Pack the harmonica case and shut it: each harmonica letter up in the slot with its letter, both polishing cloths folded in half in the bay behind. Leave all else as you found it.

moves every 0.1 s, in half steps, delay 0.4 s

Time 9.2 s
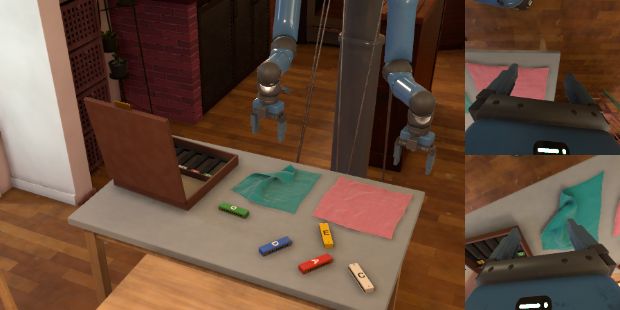C531 R525738681500600500581500442094e543689758 L639748643500600500581500442094e640698722

hold
B501500499
B504500495
B509500490
B514500486
B518500482
B521500477
B524500473
B527500470
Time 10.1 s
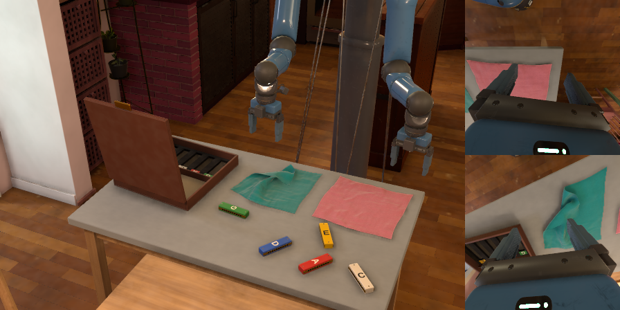C531 R522737681500600500580500440094e542689757 L635748640500600500580500440094e638698720

B530499468
B532499465
B534499463
B535500461
B536499460
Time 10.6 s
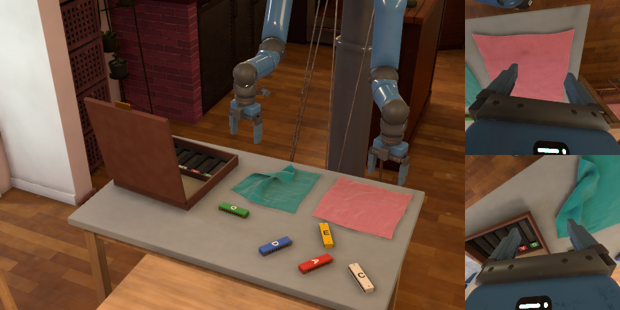C531 R503738679500600500574500433094e532689754 L612748627500600500574500433094e625698708

B536499460
B536499461
B536500461
B534499462
B532499464
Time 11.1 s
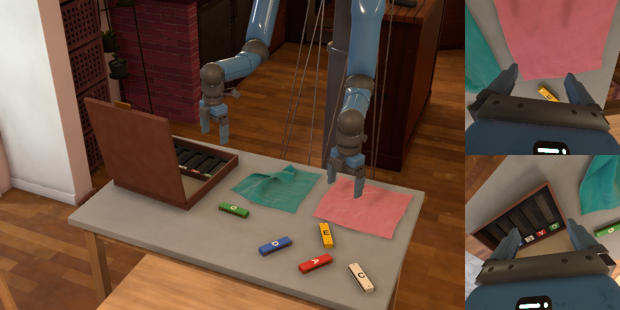C531 R476738680500600500563500422094e516689750 L576748613500600500563500422094e601698691

B530500467
B528500470
B524500474
B521500477
B517500481
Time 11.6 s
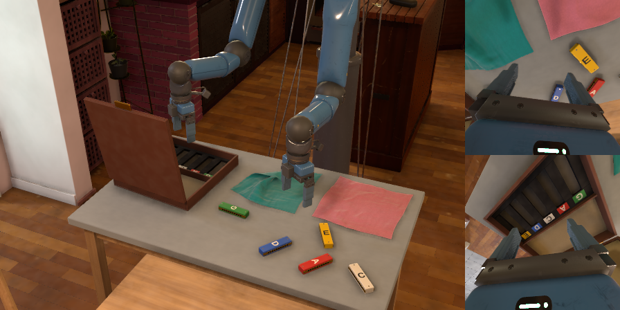C531 R450738686500600500551500414094e500689749 L539748605500600500551500414094e575698678

B514500485
B509500490
B505500494
hold
hold
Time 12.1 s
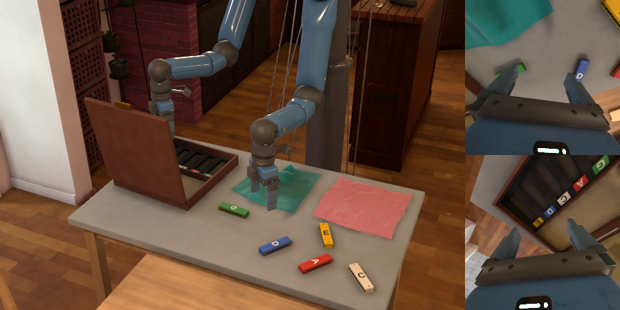C531 R435738691500600500543500410094e489689750 L516748602500600500543500410094e557698672

hold
hold
hold
R490500516 L508502489499500501460
R482498535499500501500 L524504473497498503460
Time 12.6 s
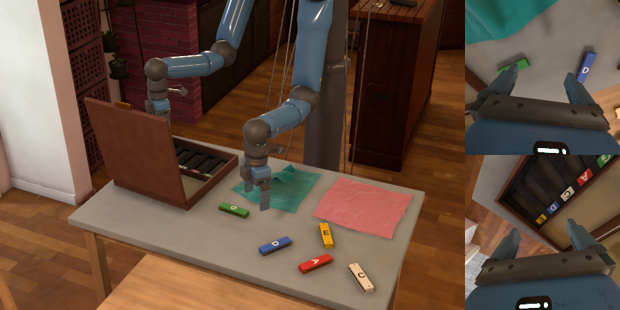C531 R433738692500600500541500409094e487689750 L512748602500600500541500409094e553698670

R471496558497500506500 L542508454497498506460
R462496575497500506500 L558512439499498507500
R468498564499500504500 L565512429496496507500
R478498543 L566512425494496509460
R489498520500500503500 L567514423496498507500
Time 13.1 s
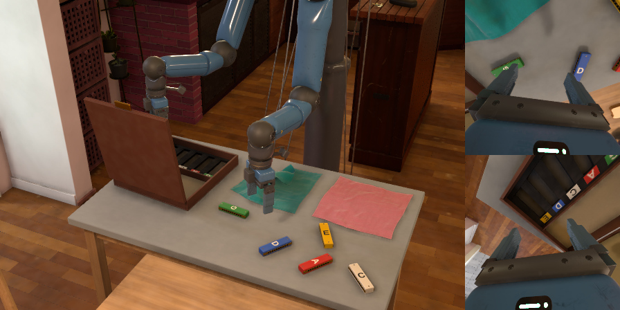C531 R430738698499600499541500409094e487690752 L516749598498600499542500409094e553698670

L569514422496498507500
R500500500 L569514422493496507500
L567514423493496507500
L565512426496496507500
L560510433496496507500
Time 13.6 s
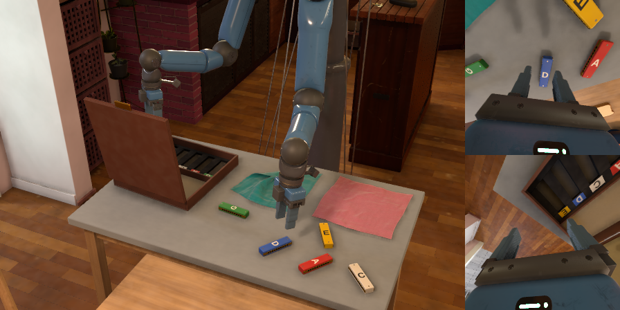C531 R423737710496600497541500409094e488692760 L534753577490599496544501410044e555696660

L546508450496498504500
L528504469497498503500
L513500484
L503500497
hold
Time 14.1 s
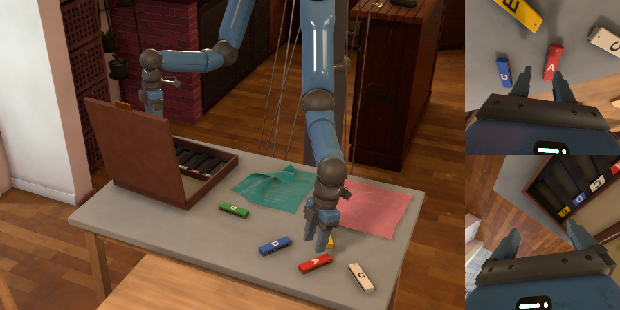C531 R423737710495600498541500409094e488692760 L552757557483598491548500412044e560690643

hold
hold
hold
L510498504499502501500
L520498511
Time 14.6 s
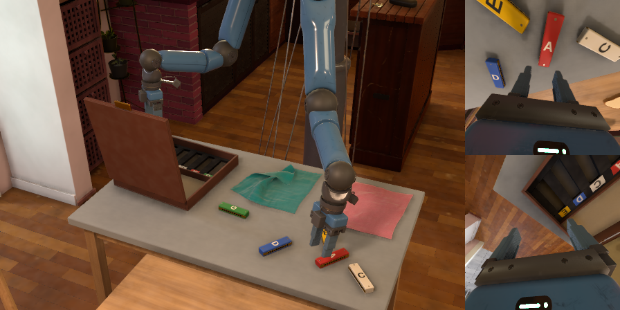C531 R423737710495600498541500409094e488692760 L554757554482598490548500412044e562688639

L524500515500502500500
L523500514
L513500507
hold
L500500500
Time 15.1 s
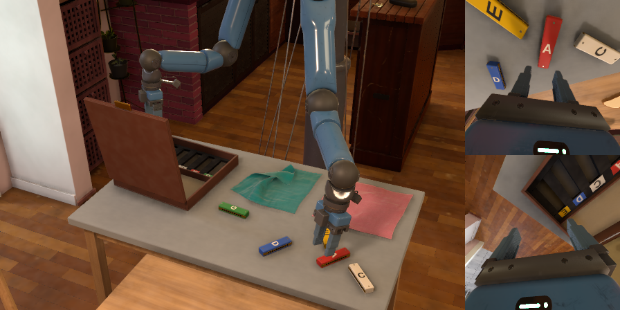C531 R423737710495600498541500409094e488692760 L557757556482598490547500412044e563689641

hold
hold
hold
hold
hold
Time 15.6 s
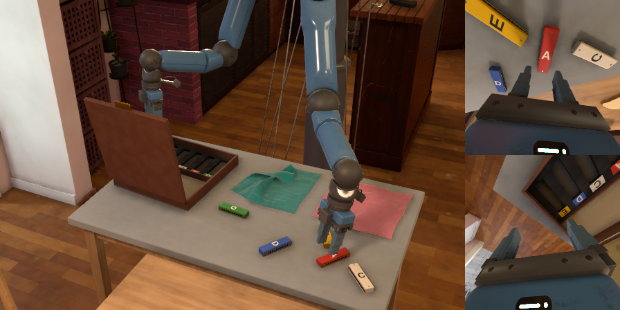C531 R423737710495600498541500409094e488692760 L559757557482598490547500412044e564690642

L501498499
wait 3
L516500507500502500500
L531500514
L535500515500502500500
L533500515500502500500
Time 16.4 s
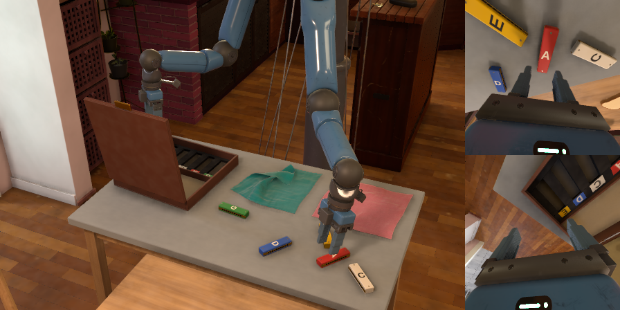C531 R423737710495600498541500409094e488692760 L560757557482598490547500412044e564690642

L518500510
hold
L501498499
hold
L500500500
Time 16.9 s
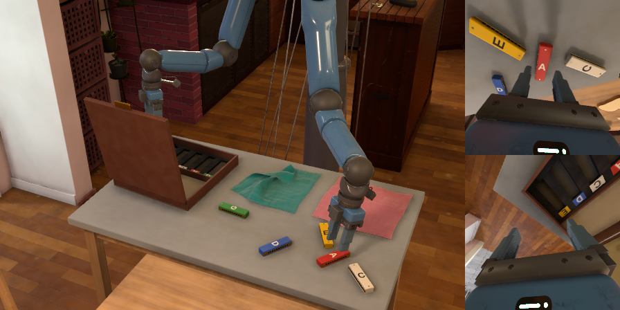C531 R423737710495600498541500409094e488692760 L567757560481598490545500411044e566691644

hold
hold
L496512499
L491524497
L490534499500498500500
L491538497
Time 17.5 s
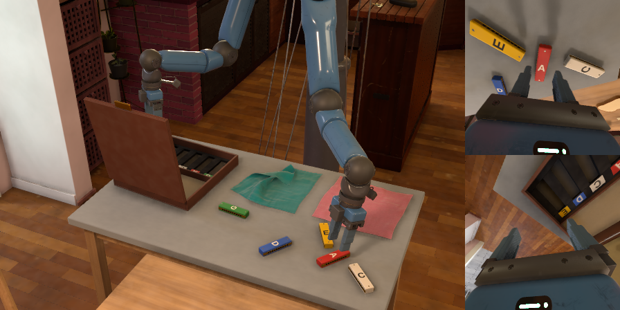C531 R423737710495600498541500409094e488692760 L567757560482598490545500411044e566691644

L494532497
L496524499500500500460
L497512500500500500460
L500502500500500500460
hold
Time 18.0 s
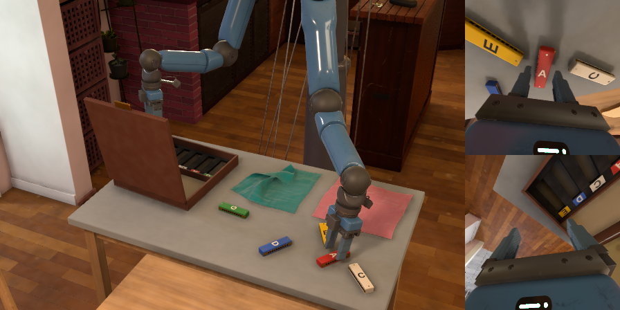C531 R423737710495600498541500409094e488692760 L565765560482598490546500411044e566690643

L500500500500500500461
hold
hold
hold
hold
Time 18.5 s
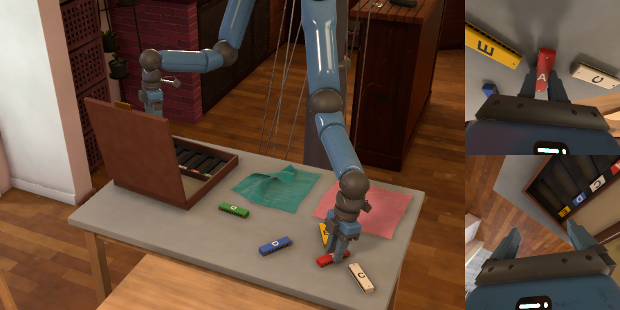C531 R423737710495600498541500409094e488692760 L565768559482598491546500411026e566689642

hold
L501482501
L499464507500498500500
L482454527501488501500
L464454551504480501500
L445476570507474501500
L434500581509468503500
L431510584506470500500
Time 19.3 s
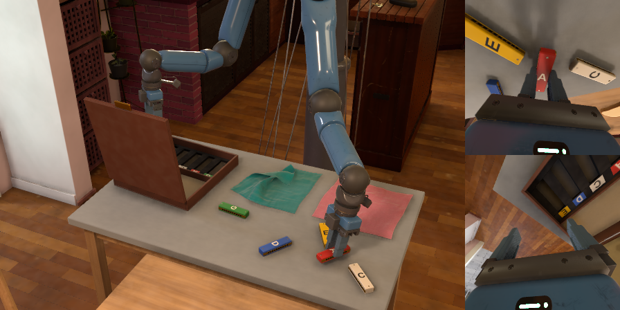C531 R423737710495600498541500409094e488692760 L564763560482598490548500412025e566690643

L434508584503478497500
L435504585500486492500
L438502585497492486500
L441498585494502483500
L443494587491510480500
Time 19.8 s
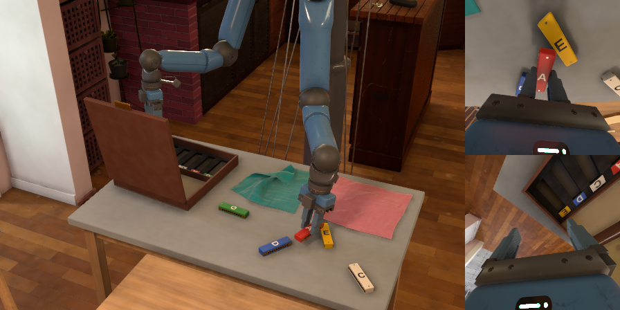C531 R423737710495600498541500409094e488692760 L548759581484598490569504428025e560697664

L443492587490512479500
L443490584491512480500
L440490584494508486500
L438490582494504492500
L437490584496500496500
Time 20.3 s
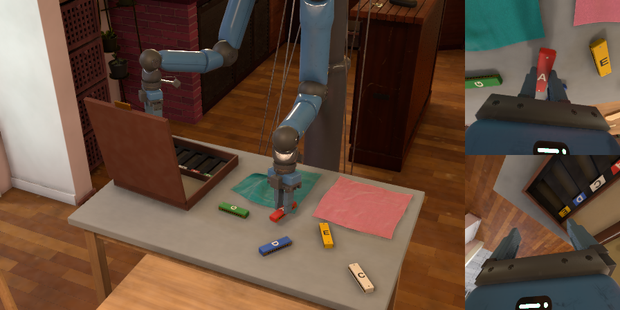C531 R423737710495600498541500409094e488692760 L531759605501599484569488428025e562699686

L434490584496496499500
L433492585497492503500
L430492585499490507500
L430492582499488510500
L430492582499486510500
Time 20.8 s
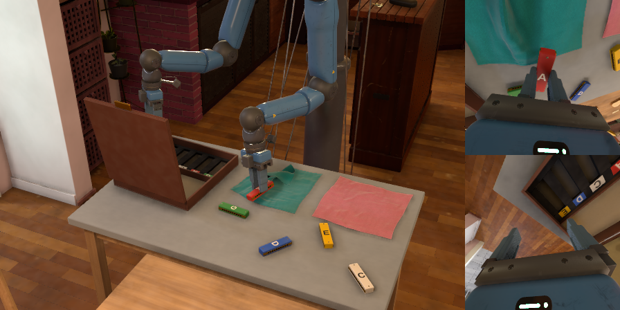C531 R423737710495600498541500409094e488692760 L514756629510597477564476427025e571698692

L428492584499486510500
L427490585500488511500
L428490584500488511500
L428492584499486510500
L430494585499486510500
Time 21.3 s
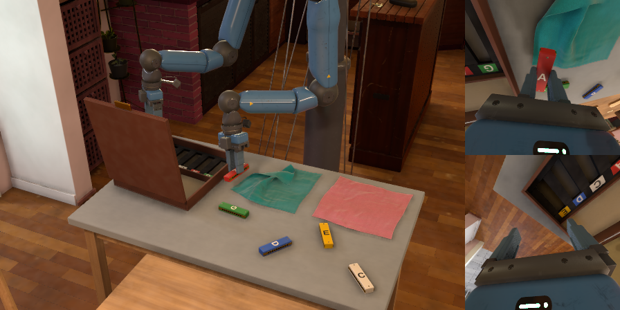C531 R423737710495600498541500409094e488692760 L495753653506596474573477436025e571699685

L431496581499486510500
L444516563500490508500
L461536543500494506500
L480542523500496503500
L493536507
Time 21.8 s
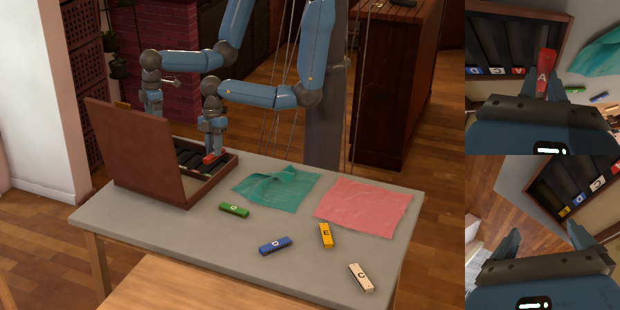C531 R423737710495600498541500409094e488692760 L476751676500596471583484446025e557699683

L500522500
hold
hold
hold
hold
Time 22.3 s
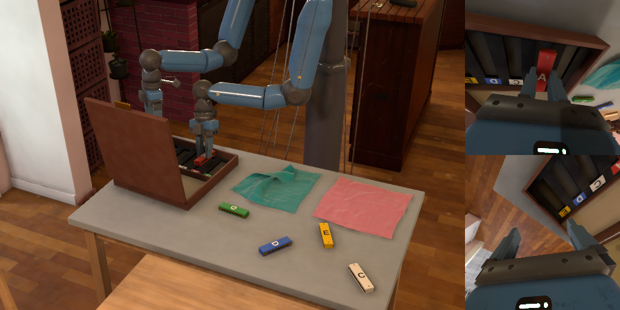C531 R423737710495600498541500409094e488692760 L469760684499596471585486450025e548699685

L497504500
L496508501
L497508503
L499508504
L499504507
L497502509503498503500
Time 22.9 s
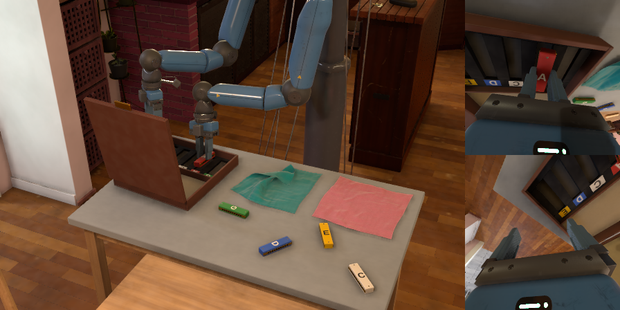C531 R423737710495600498541500409094e488692760 L469761684498596471585486450025e548699685

L499504504514500511500
L501510501523500520500
L501512499517500514500
L501510499
hold
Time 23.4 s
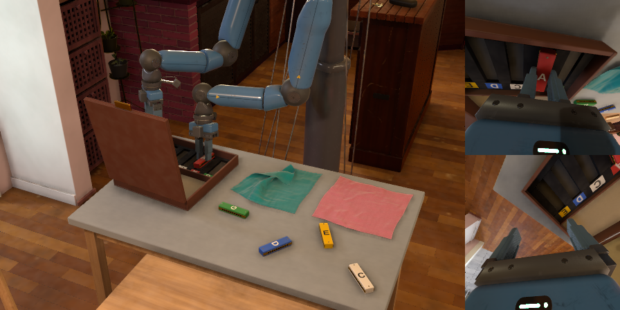C531 R423737710495600498541500409094e488692760 L468763686497596473586488450025e547698686

L500502500
hold
hold
hold
L500500500500500500510
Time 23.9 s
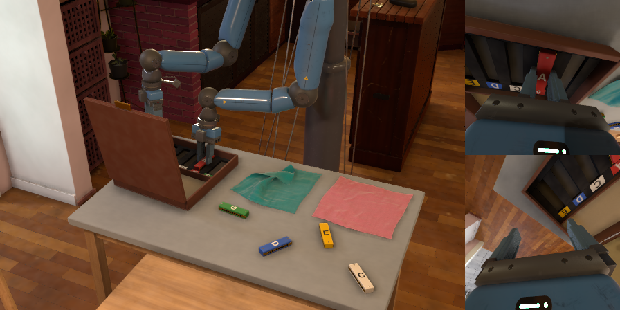C531 R423737710495600498541500409094e488692760 L469765685489598482586500449025e554699684

L500500500500500500507
hold
hold
hold
L501496501
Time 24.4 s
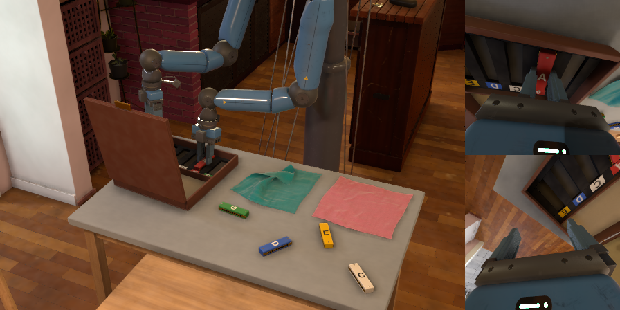C531 R423737710495600498541500409094e488692760 L469766685489598482586500449025e554699684

L501482501
L501466499499500501512
L506442491501500504500
L513428482504502510500
L525454463509506520500
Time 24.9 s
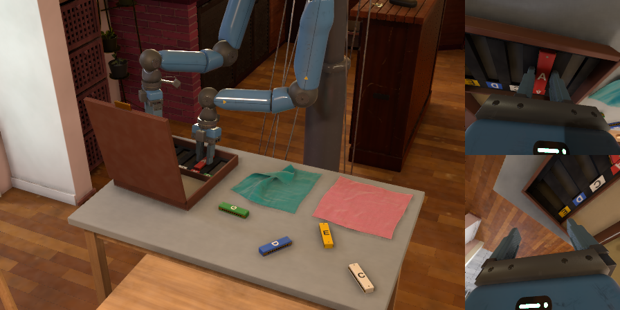C531 R423737710495600498541500409094e488692760 L469765685489598482586500449032e554699684

L541490447511506528500
L551506435511502528500
L558508425510496521500
L562508420507488510500
L563508419504480501500
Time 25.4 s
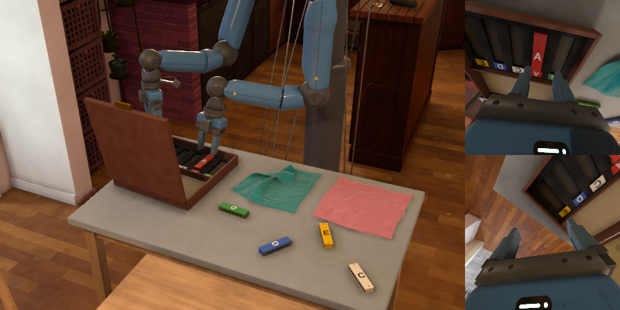C531 R423737710496600498541500409094e488692760 L473752679478597488584513447044e563699683

L565506418503476494500
L566506416503472489500
L567506415503468483500
L567504418501468482500
L569504416501468482500
